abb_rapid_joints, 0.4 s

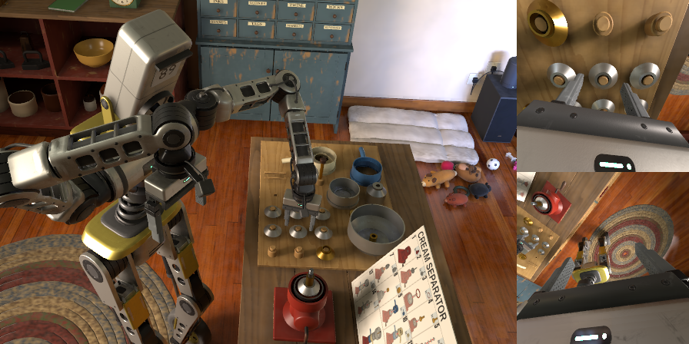R joints 158 35 -122 90 -39 105 -134, 354 -193 1330, 0 0 -100, 0 -100 0, 110. L joints 80 74 -113 113 -108 61 -26, 338 345 840, 0 0 -100, -94 -35 0, 68. Torso joints 466. Base. Camera 840 -676 2036, -41 63 -66, 82 57 4
T_ROB_R: MoveAbsJ [157.9,35.5,-121.7,90.2,-38.5,104.9,-134.1], vmax, fine, tool0;
T_ROB_R: g_MoveTo 110.0;
T_ROB_L: MoveAbsJ [79.6,74.4,-113.4,113.1,-107.6,60.7,-25.5], vmax, fine, tool0;
T_ROB_L: g_MoveTo 67.5;
Set_torso [465.9];
Set_base [0.0,0.0,0.0];

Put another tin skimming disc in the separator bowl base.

T_ROB_L: MoveAbsJ [76.4,72.0,-114.3,110.1,-109.3,57.1,-24.7], vmax, fine, tool0;
